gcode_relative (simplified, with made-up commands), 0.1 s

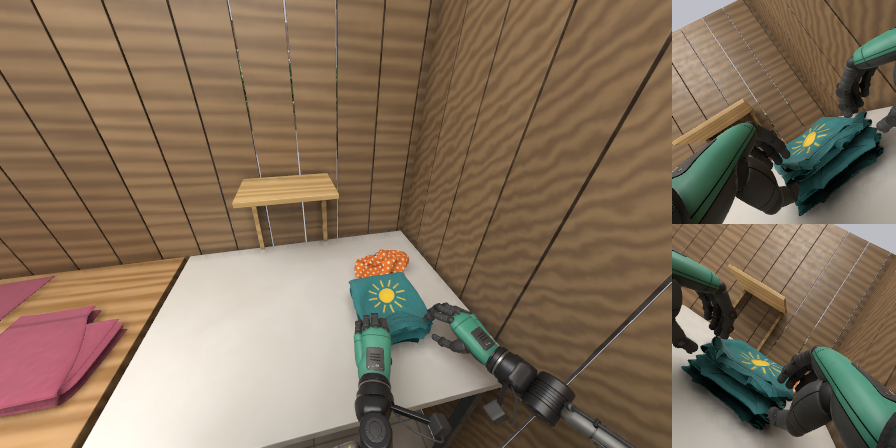R 511 -172 873, 54 48 -69, 57 39 72, 33, tips 15 22 125, 21 70 126, 4 70 125, -13 71 121, -28 72 109. L 465 -34 877, 73 -1 -69, -69 -6 -73, 33, tips 15 -23 124, 21 -71 125, 4 -70 125, -12 -71 122, -28 -73 109. Base. Camera 118 14 1392, 85 13 -50, 15 -99 -1

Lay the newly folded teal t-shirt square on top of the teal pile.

T1 G91 G1 X-4.8 Y-2.3 Z0.5 A0.0 B0.0 C0.0 S32.3
T2 G91 G1 X-5.2 Y-1.5 Z0.8 A-0.1 B0.3 C0.1 S32.7
